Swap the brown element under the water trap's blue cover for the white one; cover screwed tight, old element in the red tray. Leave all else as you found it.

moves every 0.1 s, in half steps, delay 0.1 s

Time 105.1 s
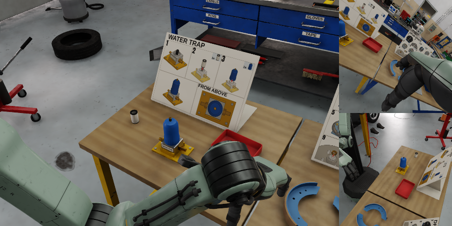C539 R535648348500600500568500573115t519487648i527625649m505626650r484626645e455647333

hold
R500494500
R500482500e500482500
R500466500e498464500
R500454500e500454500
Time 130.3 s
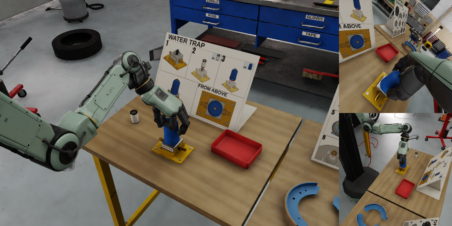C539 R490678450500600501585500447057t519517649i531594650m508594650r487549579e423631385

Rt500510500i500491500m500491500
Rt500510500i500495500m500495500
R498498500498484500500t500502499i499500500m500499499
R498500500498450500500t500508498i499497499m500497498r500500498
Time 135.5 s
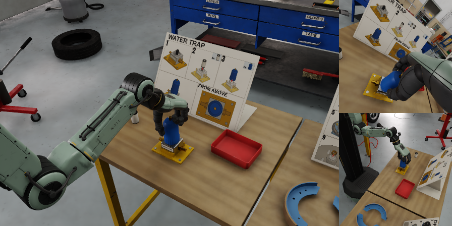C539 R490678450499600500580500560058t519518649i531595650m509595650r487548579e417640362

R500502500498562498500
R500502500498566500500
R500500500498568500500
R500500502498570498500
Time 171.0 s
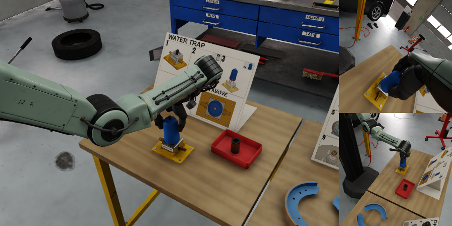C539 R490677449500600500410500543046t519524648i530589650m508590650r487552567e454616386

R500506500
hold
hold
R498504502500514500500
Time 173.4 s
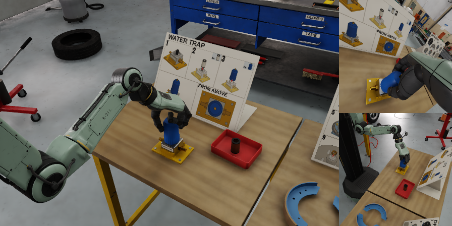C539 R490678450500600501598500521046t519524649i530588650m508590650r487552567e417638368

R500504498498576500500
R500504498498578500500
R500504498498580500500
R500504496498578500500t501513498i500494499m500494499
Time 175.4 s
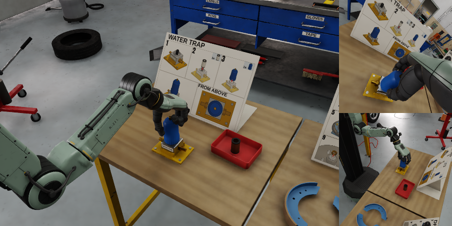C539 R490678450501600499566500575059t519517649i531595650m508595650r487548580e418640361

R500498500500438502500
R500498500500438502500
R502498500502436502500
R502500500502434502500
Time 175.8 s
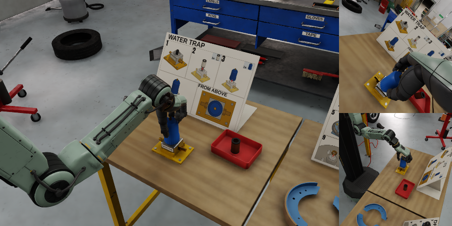C539 R490678450500600500524500597059t519517649i531595650m508595650r487548580e424638363

R502498500500430500500
R502498500500426500500
R500498500500422502500
R500498500498418502500
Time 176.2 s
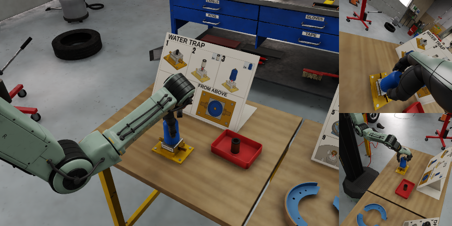C539 R490678450501600500468500595059t519517649i531595650m508595650r487548580e437632370

R502496502498416502500
R502496502500414502500
R500496500500414502500
R498496500498432502500t500504500i500496500m500496500
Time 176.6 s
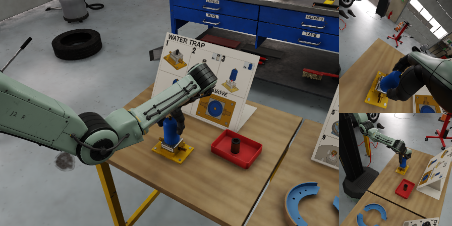C539 R490678450500600501417500557059t519517649i531595650m508595650r487548580e451620383

R500496500498466500500t500507500i500493500m500493500
R500498500498490500500t500510500i500490500m500490500
Rt500502500i500499500m500499500
R500498500500500500500t501507499i500498499m500499499r500500498
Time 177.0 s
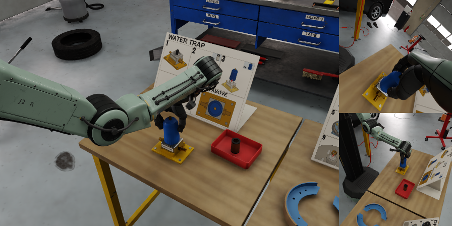C539 R490678450500600500410500543048t519521649i531589651m508589650r487548580e454616387

R500500500t502514498i499496499m500496498r500500496
Rt502518496i499492498m500493497
R498498500500506500500t502516497r500500496
R498498500500520500500t502518496i499490498m500491498r500500497
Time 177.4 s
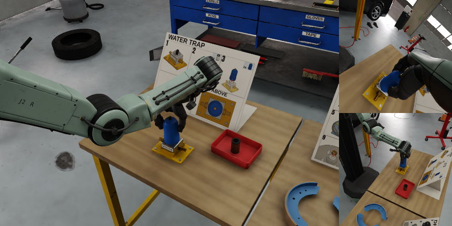C539 R490678450500600500410500544046t519523649i531589650m508589649r487548575e454616386

R498500500500542500500r500500497
R498500500500564500500i499491499r500500497
R498500498500578500500t501519497r500501497
R498500500500584500500
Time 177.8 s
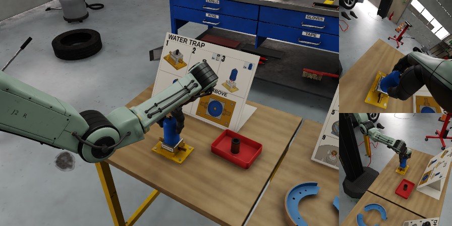C539 R490678450500600499438500578046t519523648i531588650m508588649r487549571e445626377

R498500500502584500500r500501497
R498500500502580498500
R498500500500576498500
R498500500500574498500t503519496r499502499
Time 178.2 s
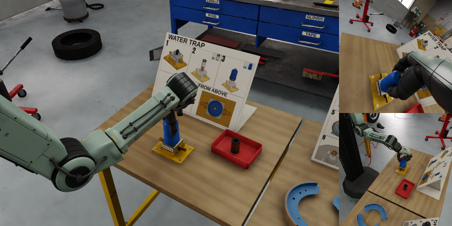C539 R490678450500600500494500600046t518523649i531588650m508588650r487550569e431635367

R500500500500572498500
R500500500500568498500
R498500500500564498500
R498500500500562498500
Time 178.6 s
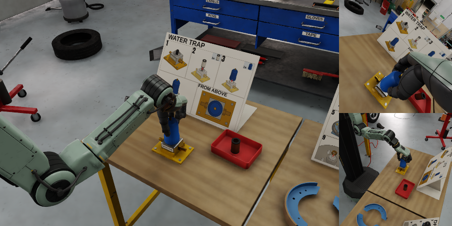C539 R490678450500600500545500589046t519523649i531588650m508588650r486552568e421639362

R498500500500562500500
R500500500500562500500
R500500500500562498500
R498500500498562498500
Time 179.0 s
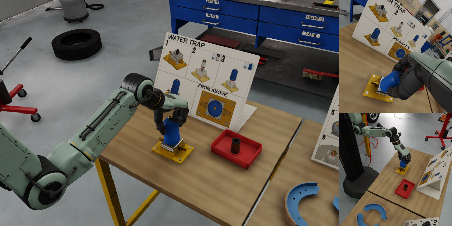C539 R490678450500600501581500559046t519523649i531588650m508589650r486552568e416640362

R498500500498562500500
R500500500498566500500
R500500500498568500500
R500500500498572500500
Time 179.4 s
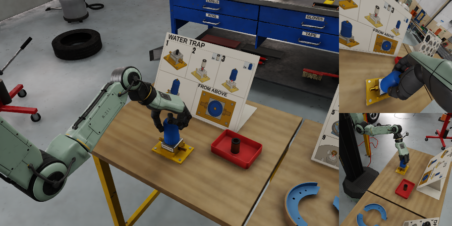C539 R490678450500600501599500514046t519524648i531589650m508589650r486552568e417638369

R500500500498576500500
R500500502496580500500
R500500502496582500500
R500500500498566500500t501509499i499495499m500495499
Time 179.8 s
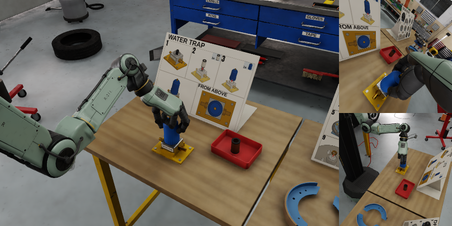C539 R490678450501600501590500455046t519524648i531589650m509589650r486552568e422632383

R500500500498534502500t501500500i500500501m500499500
Rt500499500i500501500m500501500
hold
R500500500500478500500t501500500i500501500m500501500
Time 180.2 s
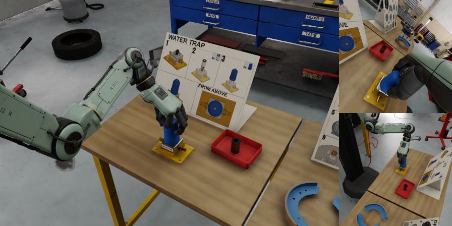C539 R490678450500600500582500443050t519521649i531590650m509590650r486552568e424629388

R500500500500442500500t500499500i500501500m500501500
R498500498500422500500t500495500i500505500m500505500r500500501
R498498498500420500500m500506500r500498505
R500498498502422500500t500497500m500504500r500499506
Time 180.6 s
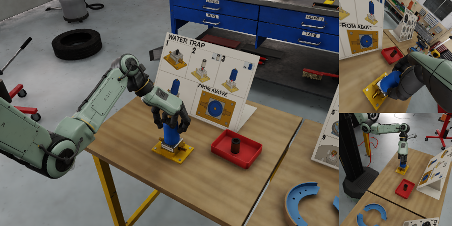C539 R490678450499600499599500490057t519518649i531594650m509594650r486551569e419636375

R502500500502426500500m500501500r500499506
R502502500502430498500m500499500r501499506
R500500500502434498500i500499500r501498505
R500498498502438500500r500499504
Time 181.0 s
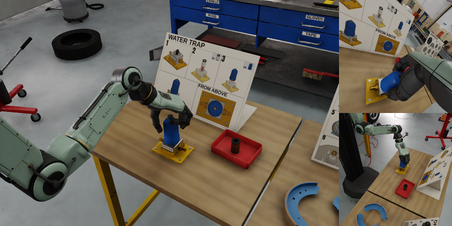C539 R490678450500600499590500543059t520517649i531595650m508595650r487549578e416639364

R500498498502438500500
R500500500500438500500r500500501
R502502500500440502500
R502500500502440502500
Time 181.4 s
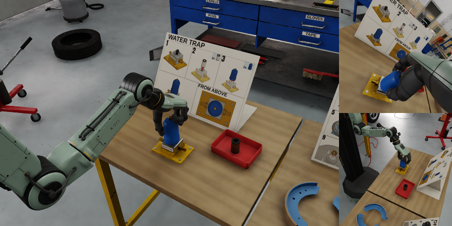C539 R490678450501600499562500579059t520517649i531594650m508595650r487549580e418639362

R500500500502438502500
R500500500500436502500
R502500500500434500500
R502500500500432500500
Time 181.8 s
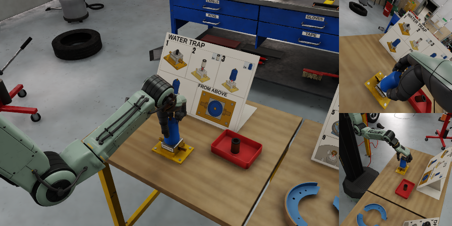C539 R490678450501600500517500599059t520517649i531594650m508595650r487549580e426637364

R500500500500430502500
R500498500500424502500
R502498500498420502500
R502498500498416502500
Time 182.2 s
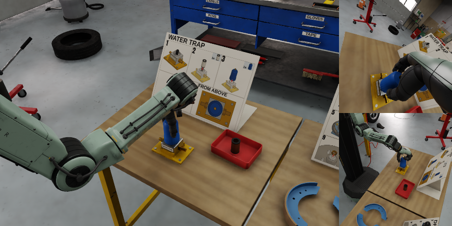C539 R490678450501600500461500592059t520517649i531594650m508595650r487549580e438631372

R500498500498414502500
R500498500498414502500
R500498500498420502500t500502500i500497500m500498500
R500498500498450502500t500505500i500494500m500495500
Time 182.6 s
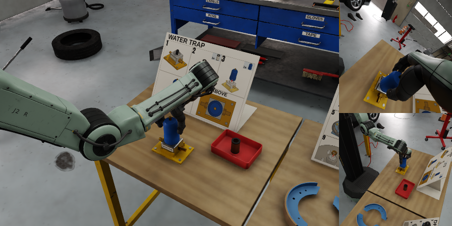C539 R490678450501600501414500551058t520517649i531594650m508595650r487549580e452618384

R498498500498480500500t500509500i500491500m500491500
R498498498t500511500m500490500
Rt500499500i500497500m500495500
Rt500503499i499496499m500499499
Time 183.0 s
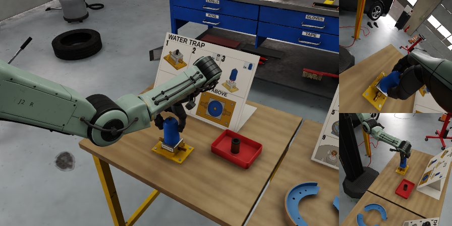C539 R490678450501600500410500543048t519521649i531588651m508588651r487549580e454616386

Rt501510498i499493498m500496498r500500497
R500500498500502500500t502519497i499491498m499493497r500500496
R500498498500514500500t502519497i499490498m499492498
R500500498500530500500t502519497i499490498m500491498r500500497
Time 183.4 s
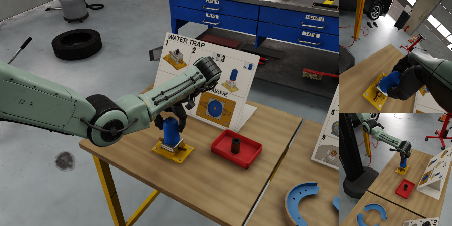C539 R490678450500600500412500547046t519522649i531587650m508588650r487549576e453617385

R500500500500552500500i499489498r500500497
R500500500500572500500r500500497
R500500498500582500500r500500497
R500500498502584500500r500501497
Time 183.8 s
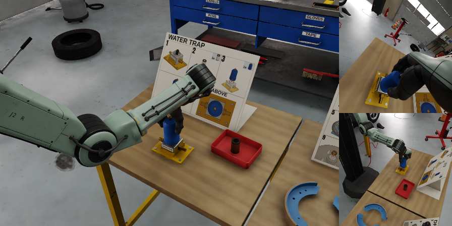C539 R490678450500600499444501583046t518522649i532586650m508587650r487549573e444627375

R500500498502582500500
R500500498500580500500r500501497
R498500498500576498500
R498500498500572498500
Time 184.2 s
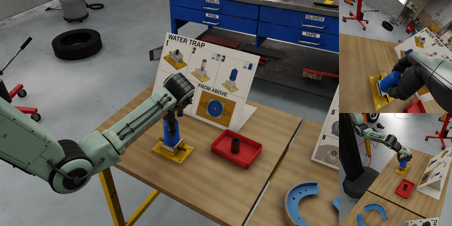C539 R490678450499600499502501600046t518522649i532586650m509588650r487550569e430636366

R498500498500568498500t504519497r500502498
R498500498500566498500
R498500498500564498500
R498500498500562498500
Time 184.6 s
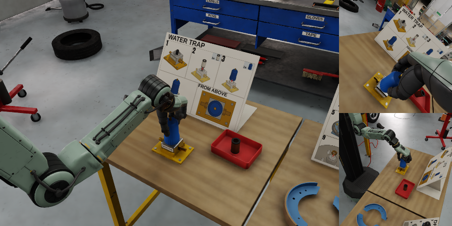C539 R490678450500600500550500586046t519523649i532587650m509588650r487552567e420639362

R498500498500562500500
R498500498500562500500
R498500500498562498500
R498500500498562498500
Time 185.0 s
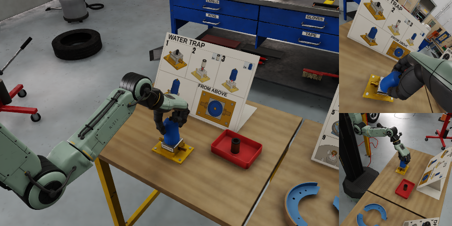C539 R490678450500600500584500554046t520523649i532587650m509588650r487552567e416639363

R498500500498564500500
R498500500498566500500
R498500500498570500500
R498500500498574500500
